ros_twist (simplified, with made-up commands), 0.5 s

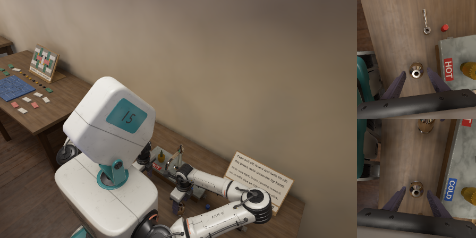R 308 -133 896, 0 0 -100, 100 6 0, 72. L 292 95 896, 1 0 -100, 100 6 1, 72. Base. Camera -149 -398 1886, 62 44 -65, 63 -77 7

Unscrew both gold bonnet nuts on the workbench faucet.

right_twist: {linear: {x: 0.000, y: -0.001, z: 0.159}, angular: {x: -0.01, y: -0.01, z: -0.55}}
right_gripper: {position: 0.072}
left_twist: {linear: {x: 0.000, y: 0.000, z: 0.156}, angular: {x: 0.00, y: 0.01, z: -0.55}}
left_gripper: {position: 0.072}
cmd_vel: {linear: {x: 0.000, y: 0.000}, angular: {z: 0.000}}
